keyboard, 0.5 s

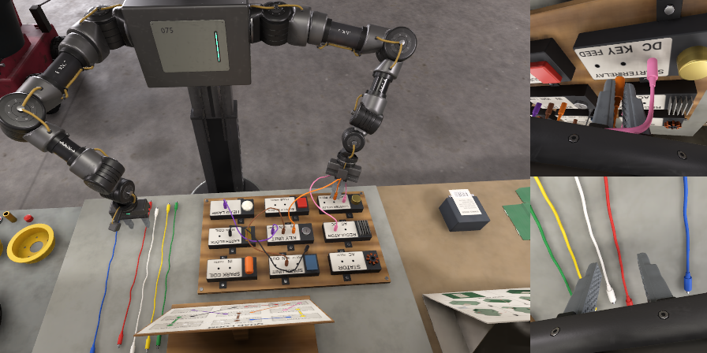R -430 967 546, 0 100 0, -100 0 -8, 44. L 256 940 653, -18 87 -47, 93 0 -37, 10. Base. Camera 1032, 0 79 62, 100 0 0

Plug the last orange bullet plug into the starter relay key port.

L> d1 f22 w1 i1 x10
